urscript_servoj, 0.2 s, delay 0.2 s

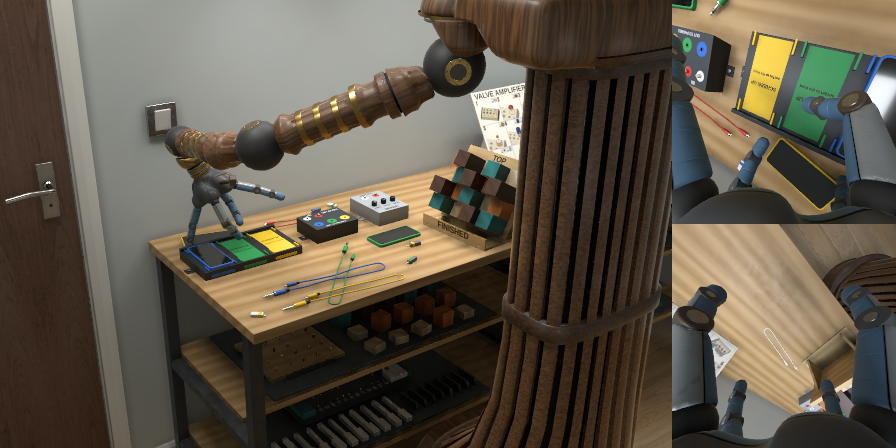R joints 100 83 -89 134 86 -96 -57, 411 -496 283, 0 0 -100, 0 100 0, 195, tips 0 -110 179, 109 0 179, 0 109 179, -109 0 179. L joints 56 66 -87 58 93 -93 -28, 684 461 64, -23 -41 -88, -87 49 0, 76, tips 0 48 179, 146 0 157, 0 -48 179, -146 1 157. Torso joints 405. Base. Camera -1158 1356 938, 77 -51 -39, -55 -83 -1
servoj([1.7518, 1.4402, -1.5451, 2.3336, 1.4926, -1.6786, -0.9949]) # right
rq_move(0) # right
set_thumb([0.000, -0.110, 0.179]) # right
set_index([0.109, 0.000, 0.179]) # right
set_middle([0.000, 0.109, 0.179]) # right
set_ring([-0.109, 0.000, 0.179]) # right
servoj([0.9843, 1.1533, -1.5217, 1.0095, 1.6278, -1.6192, -0.4901]) # left
rq_move(155) # left
set_thumb([0.000, 0.048, 0.179]) # left
set_index([0.146, 0.000, 0.157]) # left
set_middle([0.000, -0.048, 0.179]) # left
set_ring([-0.146, 0.001, 0.157]) # left
set_torso([0.405])
set_base([0.000, 0.000, 0.0000])

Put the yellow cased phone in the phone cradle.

servoj([1.7524, 1.4406, -1.5445, 2.3344, 1.4933, -1.6789, -0.9945]) # right
servoj([0.9180, 1.1622, -1.4981, 0.9031, 1.6382, -1.6299, -0.5405]) # left
rq_move(156) # left
set_thumb([0.000, 0.048, 0.178]) # left
set_index([0.145, 0.000, 0.158]) # left
set_ring([-0.146, 0.000, 0.157]) # left
set_base([0.000, 0.000, 0.0003])
